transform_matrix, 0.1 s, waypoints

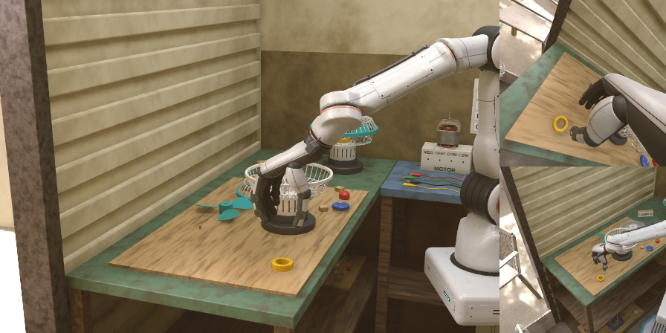R 581 90 975, -1 0 -100, 86 -51 -1, 61, tips 22 25 176, 30 108 178, 5 108 178, -18 109 173, -39 111 155. Camera 664 1515 1490, -1 -96 -26, -100 1 0
matrix: 0.508 0.861 -0.014 0.581 0.861 -0.508 -0.005 0.090 -0.011 -0.010 -1.000 0.975; gripper: 0.061; thumb: 0.022 0.025 0.176; index: 0.030 0.108 0.178; middle: 0.005 0.108 0.178; ring: -0.018 0.109 0.173; little: -0.039 0.111 0.155

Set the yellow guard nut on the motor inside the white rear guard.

matrix: 0.498 0.867 -0.003 0.580 0.867 -0.498 0.001 0.113 -0.001 -0.003 -1.000 0.920; gripper: 0.062; thumb: 0.022 0.026 0.177; index: 0.030 0.109 0.178; middle: 0.005 0.107 0.178
